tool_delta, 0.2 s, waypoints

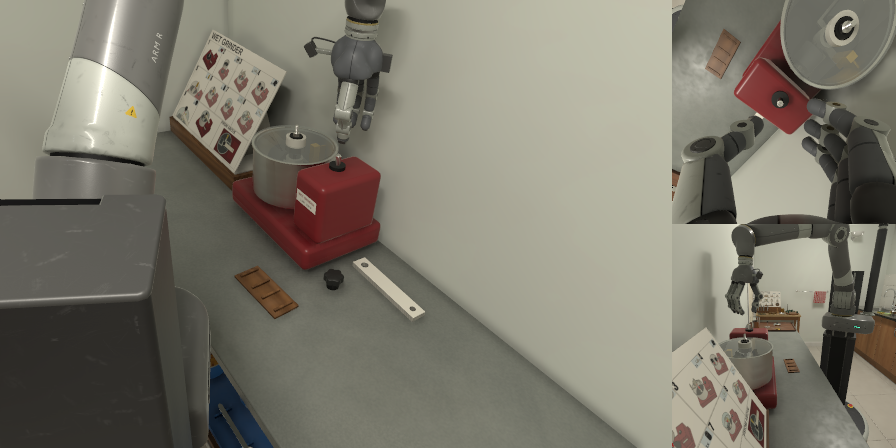R 69 376 904, 0 100 2, 24 -2 97, 55, tips 0 -40 176, 30 39 178, 0 38 178, -30 39 178. Base. Camera 691, 7 57 82, 99 -12 0

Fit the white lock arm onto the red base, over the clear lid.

R455468527501499516501t500500499i500500500m500500500r500499500 B500500500
